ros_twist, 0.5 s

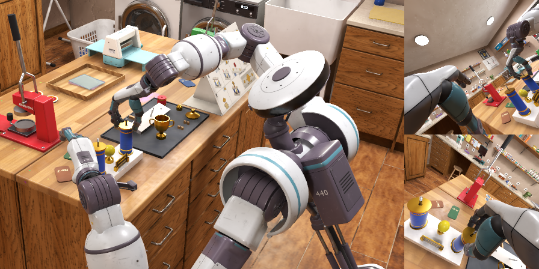R 692 77 147, 0 0 -100, 99 16 0, 43, tips 21 26 153, 34 89 155, 8 88 155. L 565 430 222, 69 -31 -66, -60 28 -75, 119, tips 21 14 152, 30 -130 154, 6 -130 154. Base. Camera -403 1302 1081, 47 -73 -51, -81 -58 8

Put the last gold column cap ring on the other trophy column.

right_twist: {linear: {x: 0.013, y: -0.034, z: 0.036}, angular: {x: 0.00, y: -0.03, z: 0.00}}
right_gripper: {position: 0.051}
right_thumb: {thumb_x: -0.001, thumb_y: -0.009, thumb_z: 0.000}
right_index: {index_x: 0.000, index_y: 0.011, index_z: 0.000}
right_middle: {middle_x: 0.000, middle_y: 0.013, middle_z: 0.000}
left_twist: {linear: {x: 0.000, y: 0.000, z: 0.000}, angular: {x: 0.00, y: 0.00, z: 0.00}}
left_gripper: {position: 0.119}
left_thumb: {thumb_x: 0.000, thumb_y: 0.000, thumb_z: 0.000}
left_index: {index_x: 0.000, index_y: 0.000, index_z: 0.000}
left_middle: {middle_x: 0.000, middle_y: 0.000, middle_z: 0.000}
cmd_vel: {linear: {x: 0.000, y: 0.000}, angular: {z: 0.000}}
